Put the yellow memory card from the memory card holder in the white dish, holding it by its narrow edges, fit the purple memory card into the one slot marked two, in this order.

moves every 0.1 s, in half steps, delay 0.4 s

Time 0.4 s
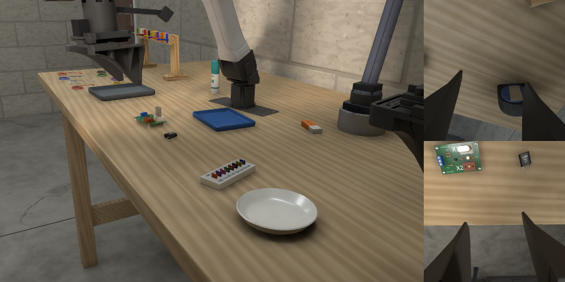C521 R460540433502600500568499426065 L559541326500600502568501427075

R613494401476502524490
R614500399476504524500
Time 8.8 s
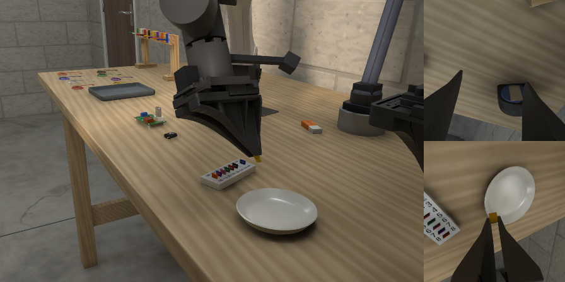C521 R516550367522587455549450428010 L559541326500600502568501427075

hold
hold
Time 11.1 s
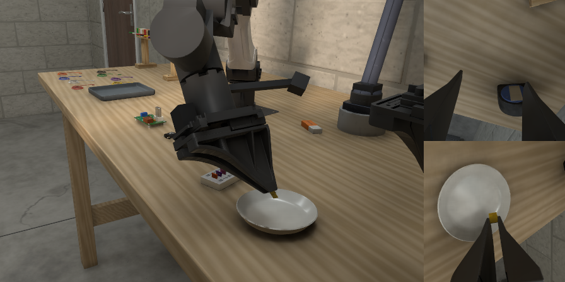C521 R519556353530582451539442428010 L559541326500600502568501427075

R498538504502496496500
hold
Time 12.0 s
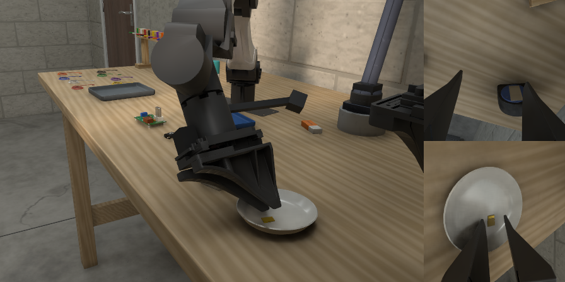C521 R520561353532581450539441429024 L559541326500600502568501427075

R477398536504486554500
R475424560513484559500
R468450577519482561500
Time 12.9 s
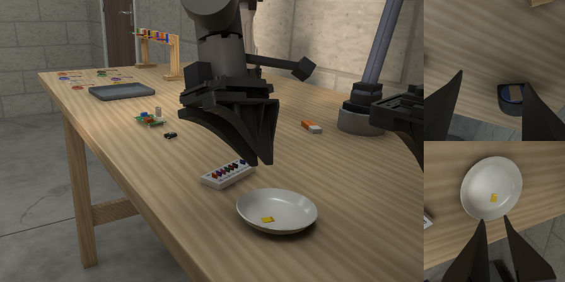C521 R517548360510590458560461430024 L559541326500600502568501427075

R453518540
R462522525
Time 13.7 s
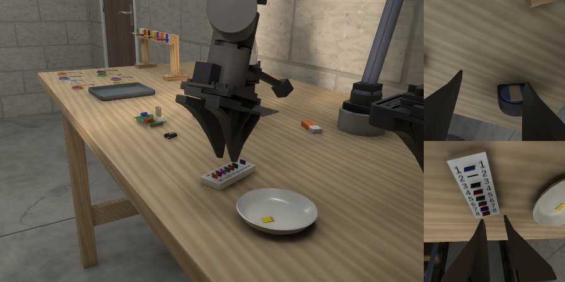C521 R506556378480593470575495435024 L559541326500600502568501427075

hold
hold
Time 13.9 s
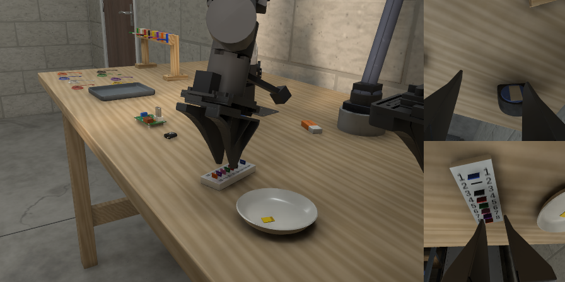C521 R506559378480593470576495435024 L559541326500600502568501427075

hold
hold
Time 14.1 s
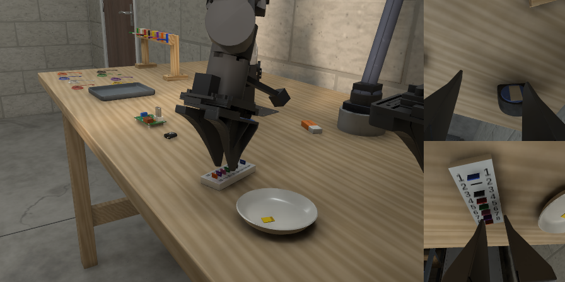C521 R505559378480593469576495435024 L559541326500600502568501427075

hold
R482484501497500508500
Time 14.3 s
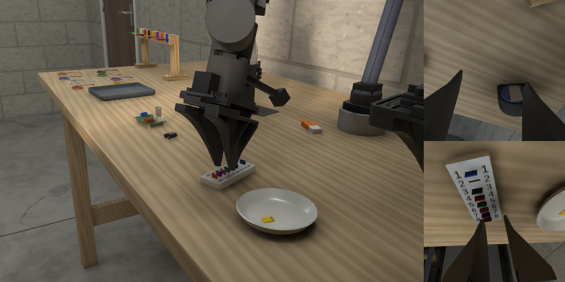C521 R505558377480593468576494436024 L559541326500600502568501427075

R476490502499500514500
R474490502
R478490502499500514500
R482490501
hold
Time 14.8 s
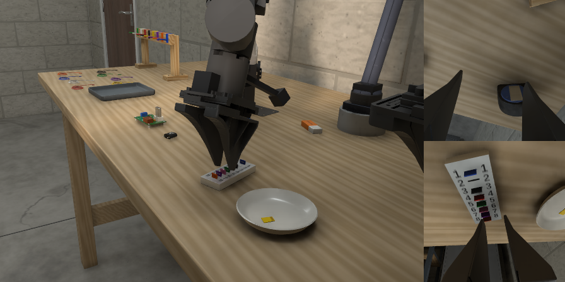C521 R505558377480592468576494436024 L559541326500600502568501427075

hold
hold
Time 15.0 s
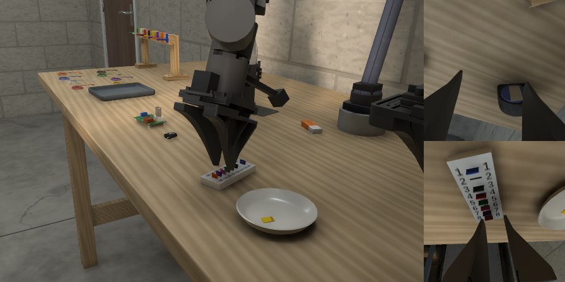C521 R504558378478592468576496435024 L559541326500600502568501427075

hold
R492490499498498504500
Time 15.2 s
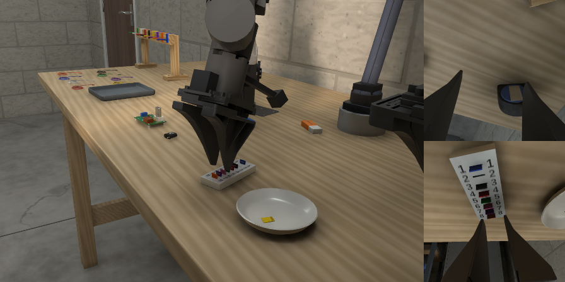C521 R504558378476592468576498435024 L559541326500600502568501427075

hold
hold
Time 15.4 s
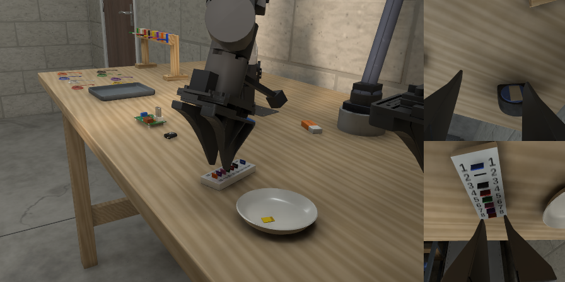C521 R503558378475592469576498435024 L559541326500600502568501427075

R494498500
R496506502498500502500
R496508504
R496508504
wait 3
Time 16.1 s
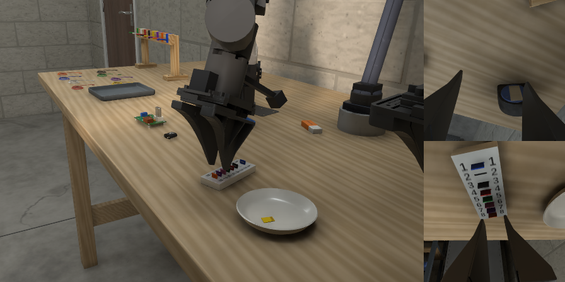C521 R503559378475592468576498435024 L559541326500600502568501427075

hold
hold
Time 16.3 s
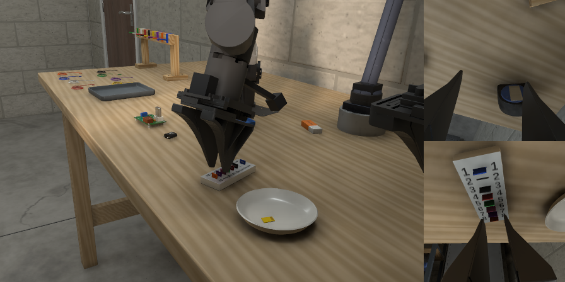C521 R503560378475592469576499435024 L559541326500600502568501427075

hold
hold
R496512502502500502500
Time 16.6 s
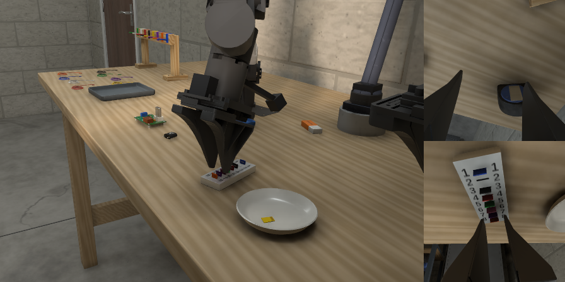C521 R503560378475592469576499435024 L559541326500600502568501427075

R496526504506500502500
R496534506508500501500
R497538508510500499500
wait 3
R496522504506500502484
hold
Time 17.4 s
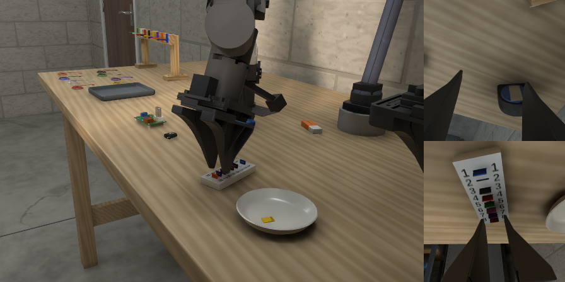C521 R503561378475592469576499435024 L559541326500600502568501427075

hold
R496522506506500502496
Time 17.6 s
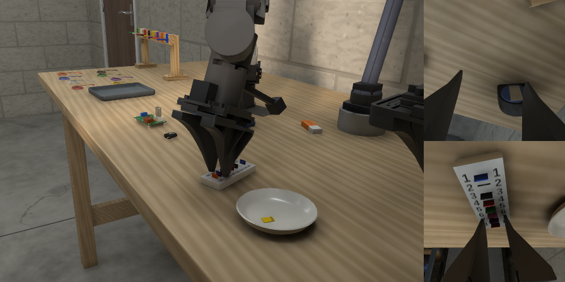C521 R503562379476592471576500435024 L559541326500600502568501427075

hold
hold
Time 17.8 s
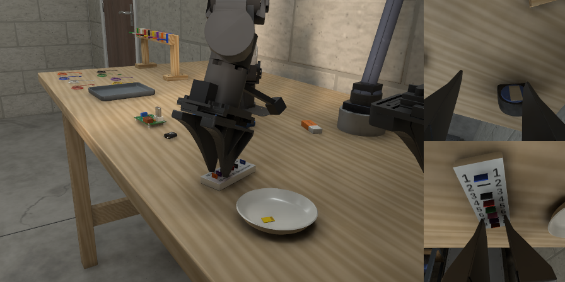C521 R503562379476592471576499435022 L559541326500600502568501427075

R494522506506500502504
hold
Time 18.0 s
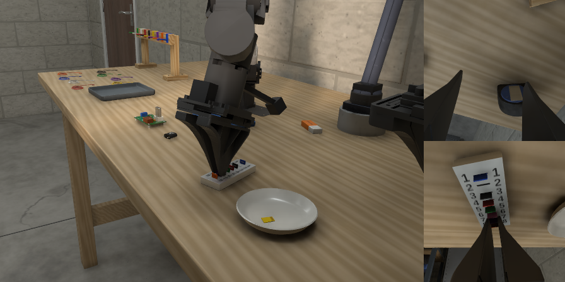C521 R503562378476592470576499435010 L559541326500600502568501427075

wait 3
R500484500500500500500
R504450494494500500500
R506434496
R508424497492502501500
R515430507
R524442520492504499500
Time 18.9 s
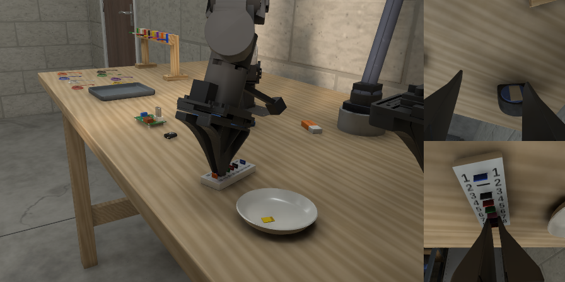C521 R503562378476592470576499435010 L559541326500600502568501427075

R537456535492504499500
R546474551492504499500
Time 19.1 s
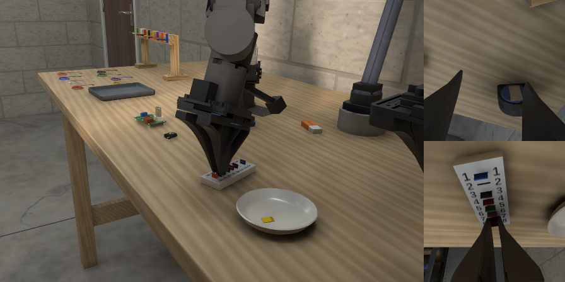C521 R504561378476592471576500435010 L559541326500600502568501427075

R544494555
R536506543
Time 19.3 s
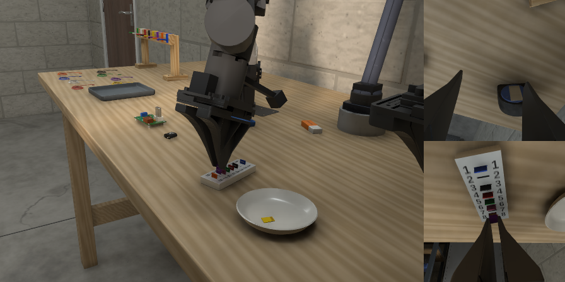C521 R504558378476592470576499435010 L559541326500600502568501427075

R520526523498506500500
R507540508500506502500
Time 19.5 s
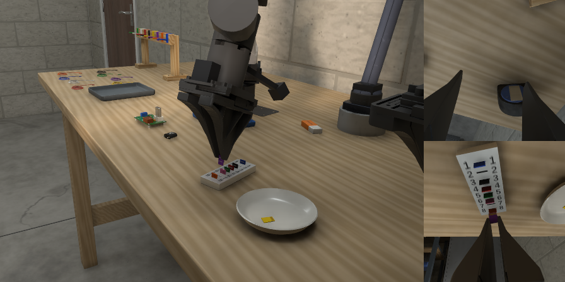C521 R505555379476592468576498435010 L559541326500600502568501427075

R500536498
hold
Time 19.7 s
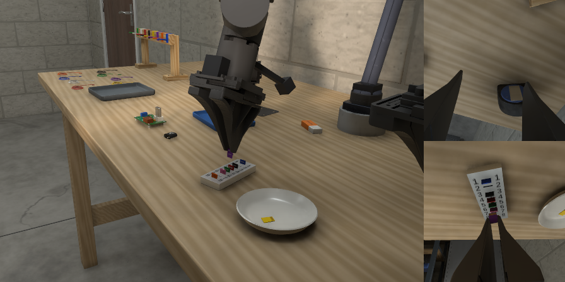C521 R509555385477592470576498435010 L559541326500600502568501427075

R500524496
hold
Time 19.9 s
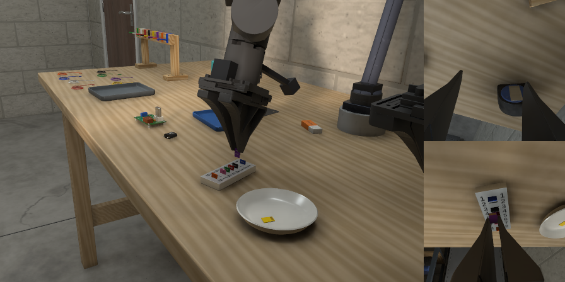C521 R512557388477593471576498435010 L559541326500600502568501427075

R500522502
hold
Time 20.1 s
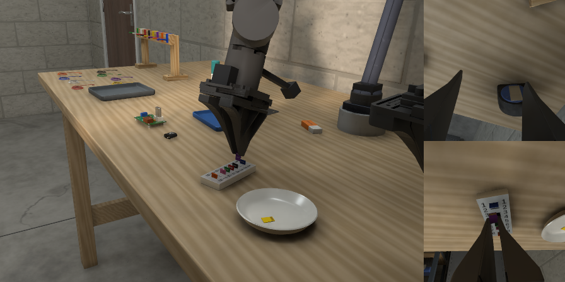C521 R512558388477593471576498435010 L559541326500600502568501427075

hold
hold
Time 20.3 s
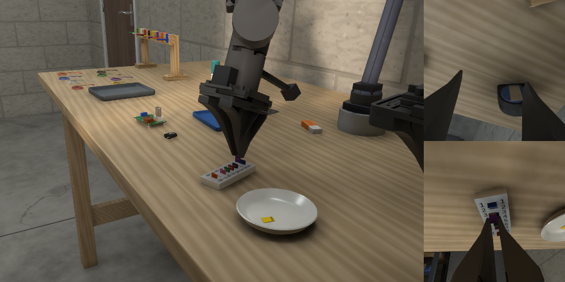C521 R512559388477593470576497435010 L559541326500600502568501427075

hold
hold
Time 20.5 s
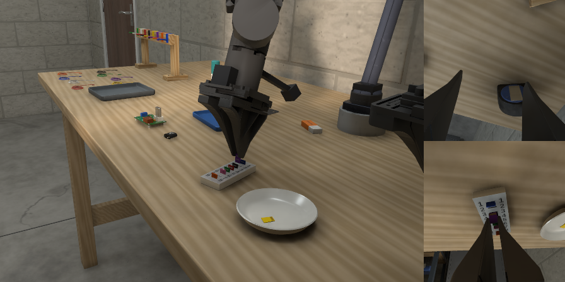C521 R512559387477592469576497435010 L559541326500600502568501427075

R506516504504496500500
R510514503504488496500
R512512503504486496500
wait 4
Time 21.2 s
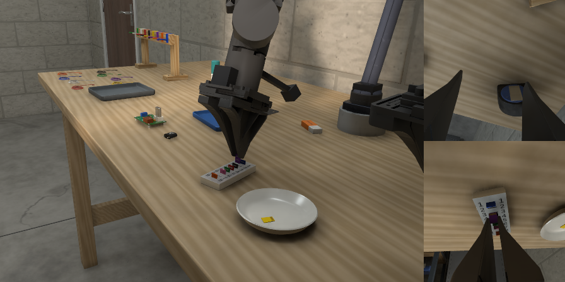C521 R512559387477592469576497435010 L559541326500600502568501427075

hold
hold
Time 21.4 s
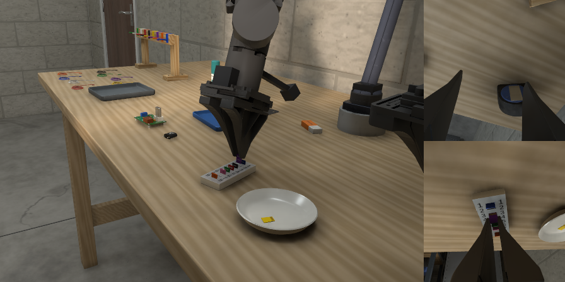C521 R512559387479593469577497437010 L559541326500600502568501427075

hold
R504524506506496498500
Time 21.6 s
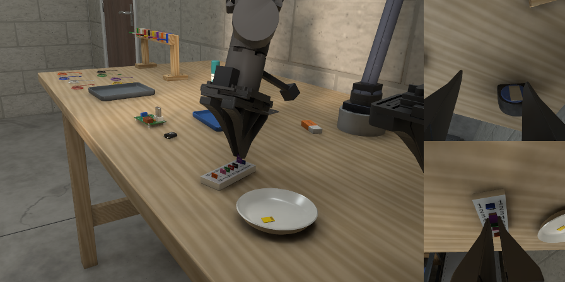C521 R512559387479593469578497438010 L559541326500600502568501427075

R503536508510498499500
R503542510
R503544510512500499500
R500542506510502499500
R496538502506506502500
R496534500504508502500
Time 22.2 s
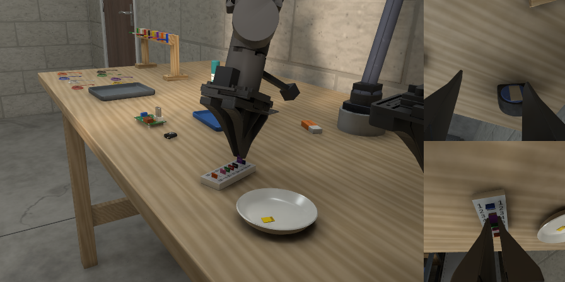C521 R512559388479593469578497438010 L559541326500600502568501427075

R494536500504510502500
hold
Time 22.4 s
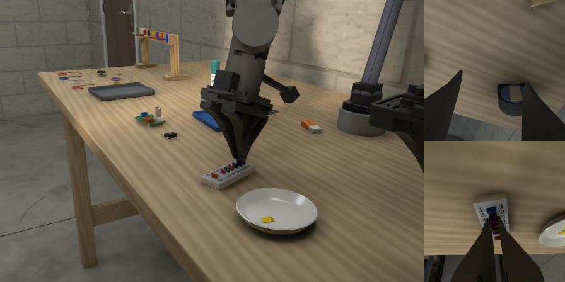C521 R512561388479593470578497438010 L559541326500600502568501427075

hold
R496536500
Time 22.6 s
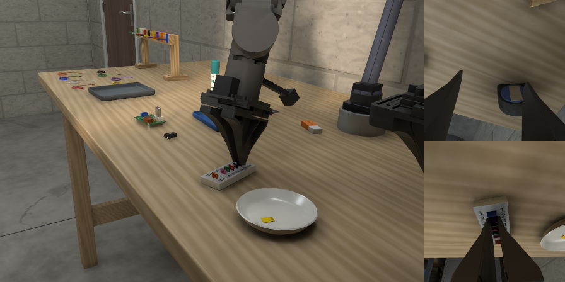C521 R512562388479594471578498437010 L559541326500600502568501427075

hold
hold
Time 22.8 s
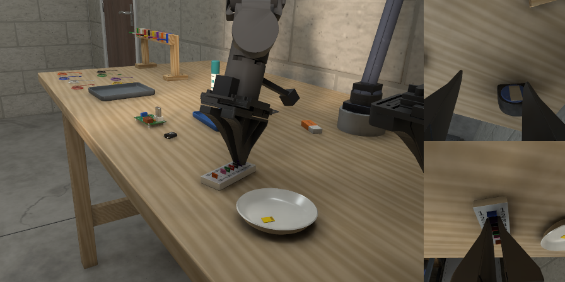C521 R512562388479594472578498437010 L559541326500600502568501427075

R494538502506508504500
R494538506508510503500
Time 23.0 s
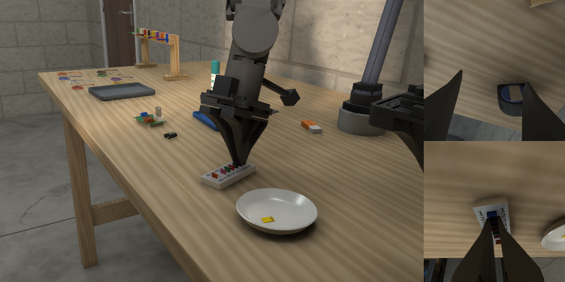C521 R512562388479594472577498436010 L559541326500600502568501427075

R492538507
R492538507508510503500
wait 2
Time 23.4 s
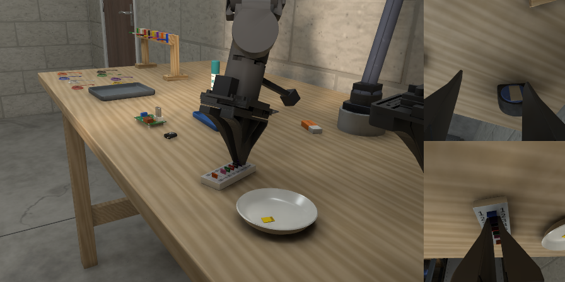C521 R512562388479594472577498436010 L559541326500600502568501427075

hold
hold
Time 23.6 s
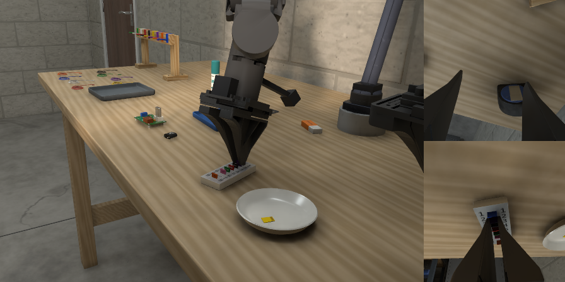C521 R512562388478594472576498435010 L559541326500600502568501427075

hold
R496522502504504502514
R498510500502502500500
R500508500
R498502502502500500500
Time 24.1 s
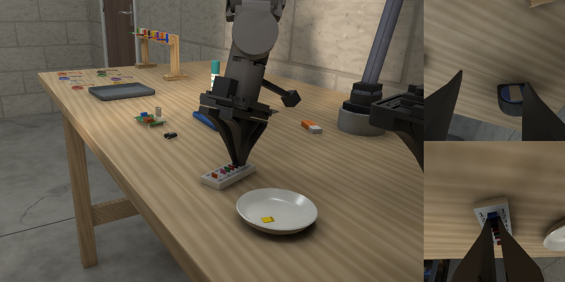C521 R512562388478594472575498434010 L559541326500600502568501427075

R498480500500500500500
R500452498496500500527
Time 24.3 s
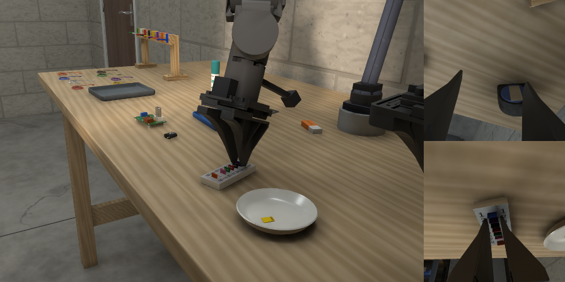C521 R512562388478593472575498434024 L559541326500600502568501427075

R502428500
R506404500494500500529
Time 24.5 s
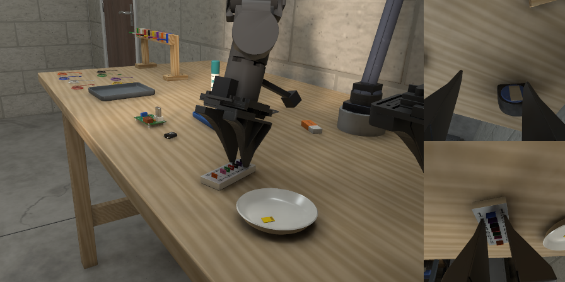C521 R512562388478593472575498434024 L559541326500600502568501427075

R510386503
R515378513492502503500
